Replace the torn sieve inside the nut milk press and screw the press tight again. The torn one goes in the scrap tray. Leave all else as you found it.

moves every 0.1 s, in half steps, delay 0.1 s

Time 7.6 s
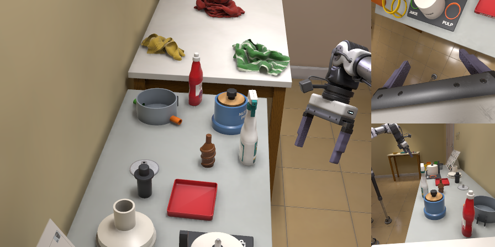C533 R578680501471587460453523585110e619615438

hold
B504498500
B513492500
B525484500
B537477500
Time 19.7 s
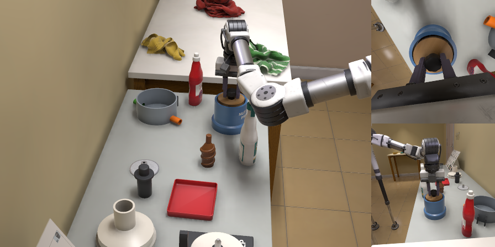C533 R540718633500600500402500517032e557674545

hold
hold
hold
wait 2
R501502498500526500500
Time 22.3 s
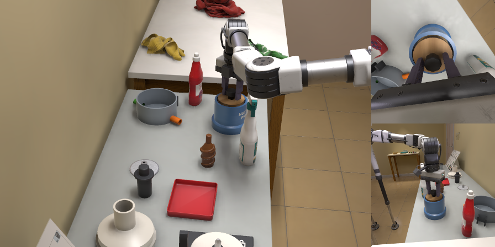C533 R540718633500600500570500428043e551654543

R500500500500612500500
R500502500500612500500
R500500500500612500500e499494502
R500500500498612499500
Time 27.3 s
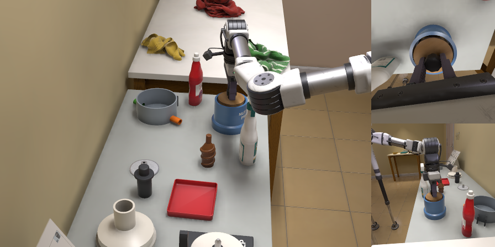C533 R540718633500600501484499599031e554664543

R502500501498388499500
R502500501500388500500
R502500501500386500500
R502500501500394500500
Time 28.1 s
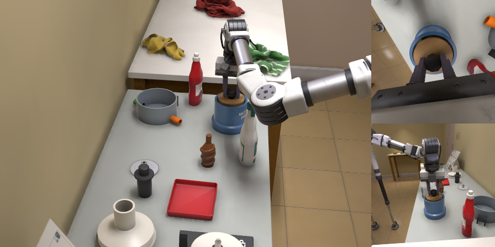C533 R540718633500600500402500518031e557673545

R502500501500500500511
hold
hold
R500500500
R500500500500508500500
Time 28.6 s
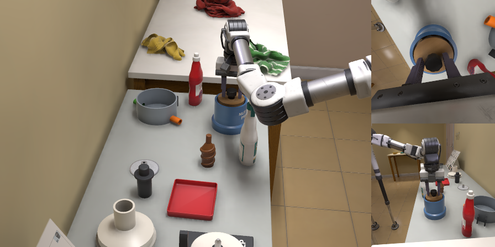C533 R540718633500600500402500518042e557673545

R500500500500546500500
R498500499500588500500e492482498
R498500499498608499500
R500500500500610500500
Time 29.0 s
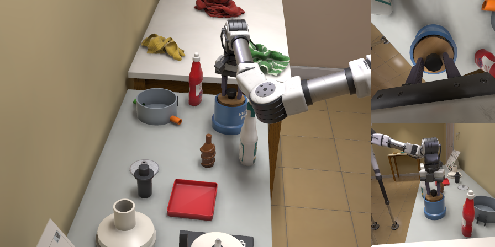C533 R540718633500600500413500549042e556671544

R500500500500612500500
R500500500501612498500
R500500500501612498500e494482499
R500500500500612500500
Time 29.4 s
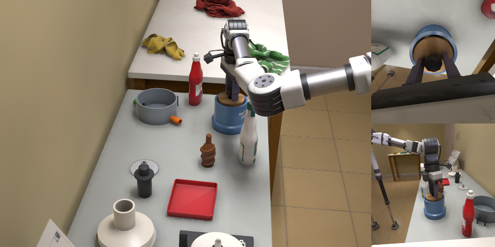C533 R540718633500600500477500597042e554665543

R500500500500612500500
R500498500500612500500
R500500500500612500500
R500500500501612498500e496486498
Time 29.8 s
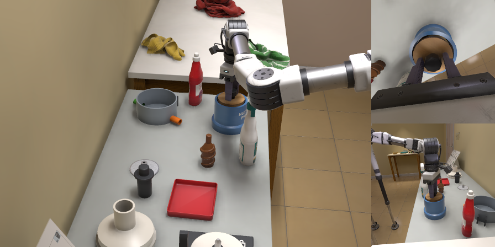C533 R540718633500600500557500582042e553661543

R500500500499612497500
R500500500498610499500
R500500500500612500500
R500500500501612498500e498490499
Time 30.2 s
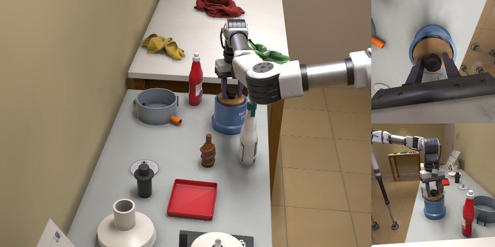C533 R540718633500600500599500514042e552657543

R498500499501612498500
R500500500500612500500
R500500500500612500500
R500500500500612500500
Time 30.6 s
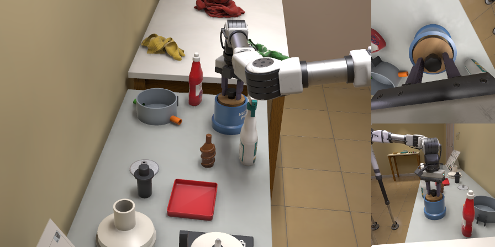C533 R540718633500600500577500436042e551654543

R500500500500612500500e498492504
R500500500498612499500
R500500500499612497500
R500500500501612498500
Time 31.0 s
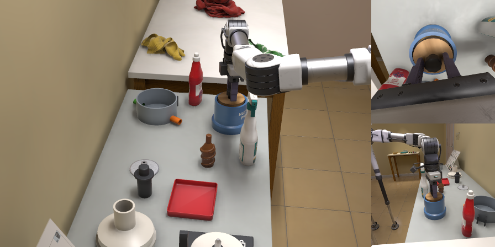C533 R540718633500600500504500400042e551651543

R500500500500610500500e499492497
R500500500500612500500
R500500500500612500500
R500500500500604500500
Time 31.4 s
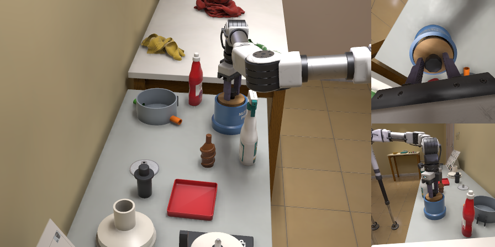C533 R540718633500600500429500430042e551649543

R500500500498566499500
R500500500
R500500500500504500500
R500500500500500500460
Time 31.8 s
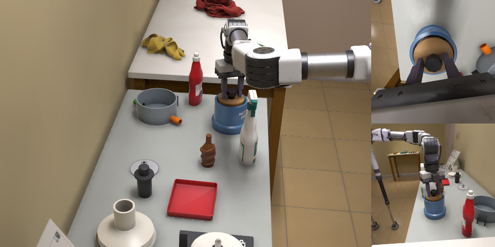C533 R540718633500600500404500473042e550647544

R500500500500500500460
R500500500500500500460
hold
R500500500500498500466
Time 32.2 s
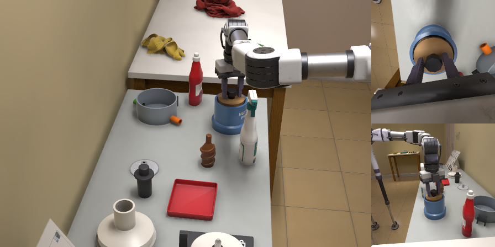C533 R540718633500600500404500473034e550647544

hold
hold
hold
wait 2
R500500500500454500500e502514496
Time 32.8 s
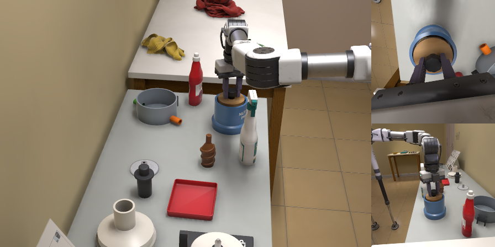C533 R540718633500600500404500472031e550647544

R500500500500408500500
R500500500502390501500
R500500500502388501500
R500500500500388500500
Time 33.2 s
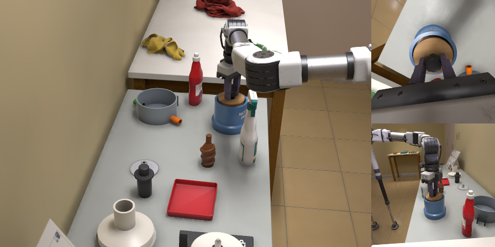C533 R540718633500600500439500420031e551649544

R500500500500388500500
R500500500499388502500
R500500500499388502500e502512501
R500500500499388502500
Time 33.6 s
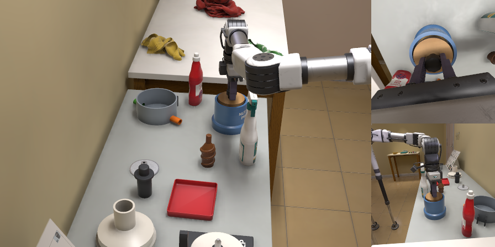C533 R540718633500600500518500402031e551651543

R500498500499388502500
R500498500500388500500
R500498500500388500500e503516499
R500498500500388500500
